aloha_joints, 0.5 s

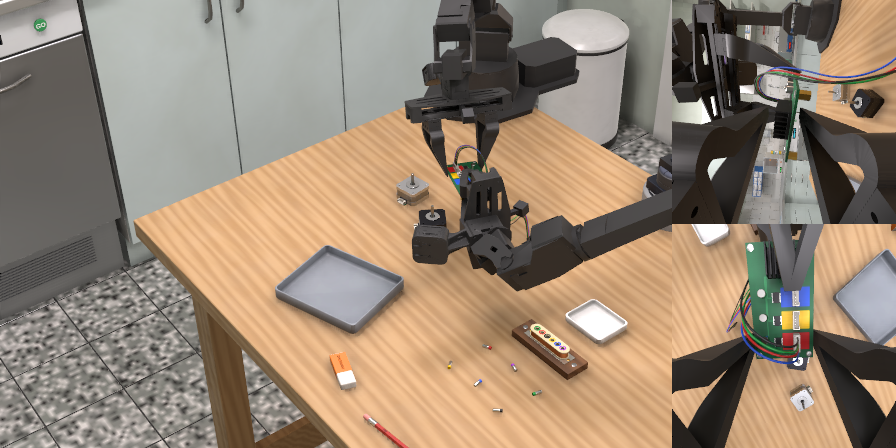R joints 51 13 87 6 64 153, 340 -86 981, 9 28 -96, 97 -24 2, 49. L joints 42 36 90 108 67 -38, 362 -40 985, -23 -97 0, -2 0 -100, 28. Camera 1062 1082 1907, -32 -73 -60, -90 44 -5
[0.729, 0.621, 1.567, 1.876, 1.175, -0.656, 0.43, 0.897, 0.220, 1.523, 0.113, 1.123, 2.668, 0.74]

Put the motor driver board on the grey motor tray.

[0.655, 0.587, 1.644, 1.840, 1.246, -0.677, 0.61, 0.885, 0.200, 1.568, 0.121, 1.104, 2.646, 0.59]
